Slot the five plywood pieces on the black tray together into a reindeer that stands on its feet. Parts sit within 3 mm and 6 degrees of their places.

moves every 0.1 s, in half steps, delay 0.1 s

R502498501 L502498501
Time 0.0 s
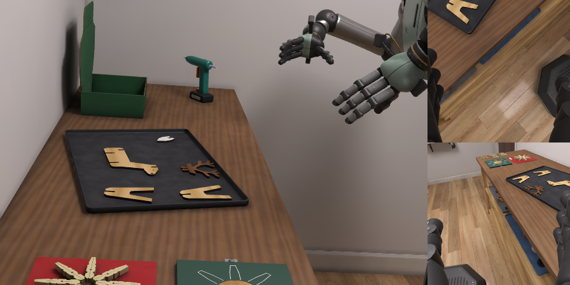C518 R580582723477520405403499524126t500425645i523574647m500574647r477574647e671582801 L588579563449579534568512573126t500576645i523426647m500426647r477426647e594472580

B504502502
B513506507
L499502497 B525512514
B536518520
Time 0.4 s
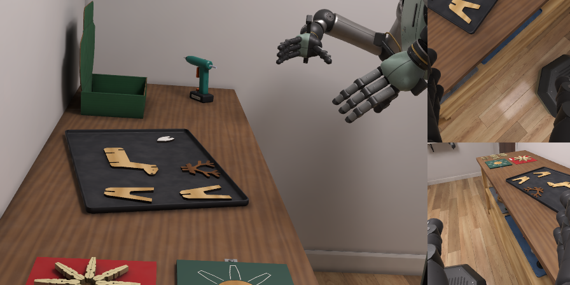C518 R577582721478519404403499522126t500425645i523574647m500574647r477574647e668582800 L587579561448579533567513574126t500576645i523426647m500426647r477426647e592472579

R492502493 B546523525
B552527528
B555528530
B554528530
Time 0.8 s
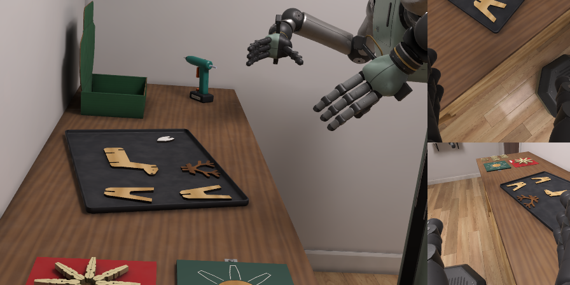C518 R551582705485520403401499515126t500425645i523574647m500574647r477574647e639582792 L573579546446579529561512578126t500576645i523426647m500426647r477426647e579472566

B552526529
B545523525
B537519521
B526513515
